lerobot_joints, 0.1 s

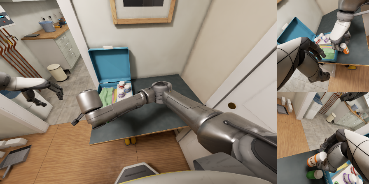R joints 67 11 -75 116 31 -91 68, 472 192 151, 7 -7 -99, 75 66 0, 24, tips 15 28 134, 26 67 136, 7 70 135, -11 46 60. L joints 67 104 -63 133 113 -46 -15, 490 338 284, 0 0 -100, -55 83 0, 48, tips 13 -19 134, 25 -83 135, 7 -83 135, -11 -83 131. Torso joints 782. Base. Head -12 46. Camera 134 -13 632, 68 -14 -72, -20 -98 0
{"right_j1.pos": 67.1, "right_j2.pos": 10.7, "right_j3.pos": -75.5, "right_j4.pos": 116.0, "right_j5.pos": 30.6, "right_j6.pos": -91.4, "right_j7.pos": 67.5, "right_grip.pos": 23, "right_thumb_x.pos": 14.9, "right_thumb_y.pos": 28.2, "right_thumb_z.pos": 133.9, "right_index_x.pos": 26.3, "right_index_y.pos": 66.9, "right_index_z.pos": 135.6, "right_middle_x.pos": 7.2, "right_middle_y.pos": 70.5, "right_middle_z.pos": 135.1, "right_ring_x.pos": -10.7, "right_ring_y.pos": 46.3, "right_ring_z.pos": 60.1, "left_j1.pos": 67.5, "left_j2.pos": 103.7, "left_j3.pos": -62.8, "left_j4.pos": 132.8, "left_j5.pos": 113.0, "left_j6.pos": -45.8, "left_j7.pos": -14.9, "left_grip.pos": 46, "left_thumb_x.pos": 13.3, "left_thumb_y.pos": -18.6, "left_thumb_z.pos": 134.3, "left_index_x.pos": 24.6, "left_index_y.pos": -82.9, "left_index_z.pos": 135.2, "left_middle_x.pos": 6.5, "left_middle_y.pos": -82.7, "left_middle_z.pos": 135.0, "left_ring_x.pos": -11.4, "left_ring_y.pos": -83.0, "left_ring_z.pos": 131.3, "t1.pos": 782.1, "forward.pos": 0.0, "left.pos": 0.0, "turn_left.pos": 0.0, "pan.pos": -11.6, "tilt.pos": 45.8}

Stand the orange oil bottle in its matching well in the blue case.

{"right_j1.pos": 69.1, "right_j2.pos": 13.1, "right_j3.pos": -72.8, "right_j4.pos": 118.2, "right_j5.pos": 34.4, "right_j6.pos": -91.1, "right_j7.pos": 65.1, "right_grip.pos": 9, "right_thumb_x.pos": 15.9, "right_thumb_y.pos": 47.0, "right_thumb_z.pos": 128.9, "right_index_x.pos": 24.5, "right_index_y.pos": 57.4, "right_index_z.pos": 132.6, "right_middle_x.pos": 6.5, "right_middle_y.pos": 61.9, "right_middle_z.pos": 132.0, "right_ring_x.pos": -10.7, "right_ring_y.pos": 45.6, "right_ring_z.pos": 60.6, "left_j1.pos": 67.5, "left_j2.pos": 103.7, "left_j3.pos": -62.8, "left_j4.pos": 132.8, "left_j5.pos": 113.0, "left_j6.pos": -45.9, "left_j7.pos": -14.8, "left_grip.pos": 46, "left_thumb_x.pos": 13.2, "left_thumb_y.pos": -18.6, "left_thumb_z.pos": 134.3, "left_index_x.pos": 24.6, "left_index_y.pos": -83.0, "left_index_z.pos": 135.2, "left_middle_x.pos": 6.5, "left_middle_y.pos": -82.5, "left_middle_z.pos": 135.0, "left_ring_x.pos": -11.4, "left_ring_y.pos": -83.0, "left_ring_z.pos": 131.2, "t1.pos": 781.6, "forward.pos": -0.1, "left.pos": 0.0, "turn_left.pos": 0.0, "pan.pos": -11.6, "tilt.pos": 45.8}
